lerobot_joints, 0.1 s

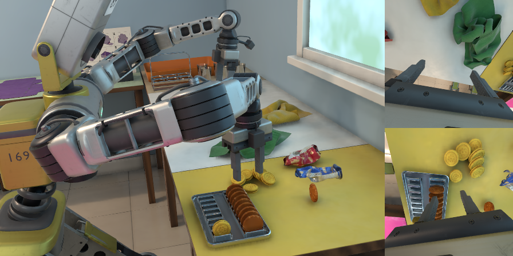R joints 111 32 -108 100 -73 81 -46, 439 -115 75, 0 0 -100, 94 34 0, 54. L joints 115 44 -102 70 109 -109 29, 490 309 181, -14 0 -99, 4 -100 0, 110. Torso joints 238. Base. Camera 194 -941 514, 13 93 -35, 98 -17 -7
{"right_j1.pos": 111.5, "right_j2.pos": 31.8, "right_j3.pos": -107.8, "right_j4.pos": 100.0, "right_j5.pos": -73.0, "right_j6.pos": 81.2, "right_j7.pos": -45.8, "right_grip.pos": 49, "left_j1.pos": 114.9, "left_j2.pos": 44.0, "left_j3.pos": -101.5, "left_j4.pos": 70.2, "left_j5.pos": 108.7, "left_j6.pos": -108.8, "left_j7.pos": 29.1, "left_grip.pos": 100, "t1.pos": 237.8, "forward.pos": 0.0, "left.pos": 0.0, "turn_left.pos": 0.0}

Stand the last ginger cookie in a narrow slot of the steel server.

{"right_j1.pos": 109.7, "right_j2.pos": 30.8, "right_j3.pos": -107.6, "right_j4.pos": 91.6, "right_j5.pos": -73.3, "right_j6.pos": 82.6, "right_j7.pos": -70.2, "right_grip.pos": 49, "left_j1.pos": 115.0, "left_j2.pos": 44.0, "left_j3.pos": -101.5, "left_j4.pos": 70.2, "left_j5.pos": 108.7, "left_j6.pos": -108.8, "left_j7.pos": 29.1, "left_grip.pos": 100, "t1.pos": 237.7, "forward.pos": 0.0, "left.pos": 0.0, "turn_left.pos": 0.0}
